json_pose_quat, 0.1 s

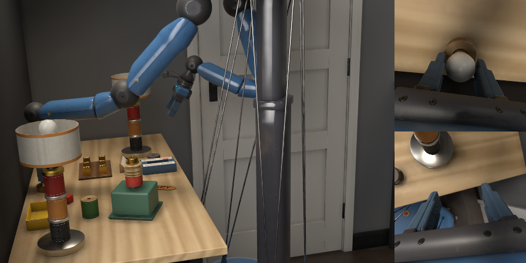R 374 -164 174, 49 9 -87, 49 -85 19, 68. L 603 409 57, 0 0 -100, -52 85 0, 49. Base. Camera -590 1764 659, 39 -88 -26, -92 -39 -4
{"right": {"position": [0.374, -0.164, 0.174], "rotation": [0.027, 0.927, 0.272, 0.257], "gripper": 0.068}, "left": {"position": [0.603, 0.409, 0.057], "rotation": [0.002, 0.270, -0.963, -0.002], "gripper": 0.049}, "base": [0.000, 0.000, 0.000]}

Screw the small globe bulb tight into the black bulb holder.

{"right": {"position": [0.374, -0.164, 0.173]}, "left": {"rotation": [0.001, 0.270, -0.963, -0.002], "gripper": 0.046}}
